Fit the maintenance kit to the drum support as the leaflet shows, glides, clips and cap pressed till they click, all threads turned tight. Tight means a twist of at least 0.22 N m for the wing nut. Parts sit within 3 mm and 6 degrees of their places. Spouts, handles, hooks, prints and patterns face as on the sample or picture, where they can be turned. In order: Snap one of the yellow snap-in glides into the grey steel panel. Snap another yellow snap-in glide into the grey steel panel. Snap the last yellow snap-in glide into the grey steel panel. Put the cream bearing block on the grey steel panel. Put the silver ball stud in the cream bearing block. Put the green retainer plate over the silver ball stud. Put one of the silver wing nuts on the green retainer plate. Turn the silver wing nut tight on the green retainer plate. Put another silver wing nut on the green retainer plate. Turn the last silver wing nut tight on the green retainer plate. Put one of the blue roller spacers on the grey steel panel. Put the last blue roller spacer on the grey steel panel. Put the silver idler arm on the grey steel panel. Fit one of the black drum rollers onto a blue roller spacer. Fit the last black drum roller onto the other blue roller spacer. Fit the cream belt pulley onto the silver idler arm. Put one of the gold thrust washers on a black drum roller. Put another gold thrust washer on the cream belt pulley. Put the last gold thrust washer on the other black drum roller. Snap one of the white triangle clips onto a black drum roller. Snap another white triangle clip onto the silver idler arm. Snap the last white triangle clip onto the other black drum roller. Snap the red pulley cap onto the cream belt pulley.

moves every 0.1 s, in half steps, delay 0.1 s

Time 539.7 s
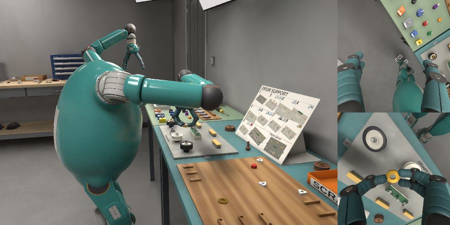C514 R515593557499600500414499551021t500478629i512516630m488516630e535545485 L442531689505600502586496450126t500575645i512426647m488426647e376508666

R471544537502496502500
R489538513
R500524500
hold
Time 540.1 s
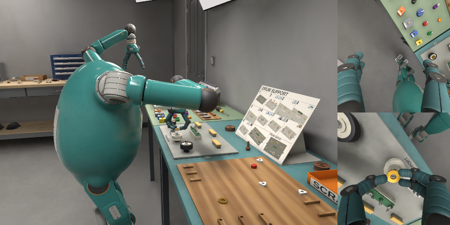C514 R508601566498600500412498548021t500479629i512517631m488517631e533550496 L442531689505600502586496450126t500575645i512426647m488426647e376508666

R500500500
hold
hold
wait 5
R498502502502500498500
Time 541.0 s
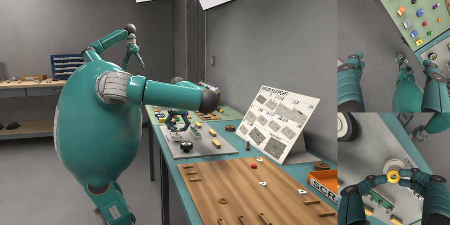C514 R508602566498600501412498548021t500479629i512517631m488517631e533551495 L442531689506600502586496450126t500575645i512426647m488426647e376508666

R496504504
R496504504502500498500
R498506502
R498510500
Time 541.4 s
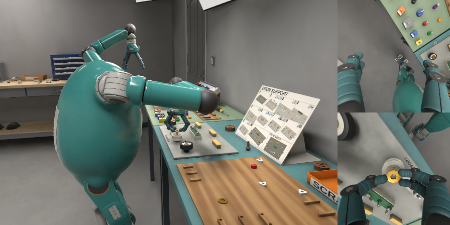C514 R507603567500600502412499548021t500479629i512517631m488517631e533552496 L442531689506600502586496450126t500575645i512426647m488426647e376508666

R500512500
R500512500
R500510500
R500510500
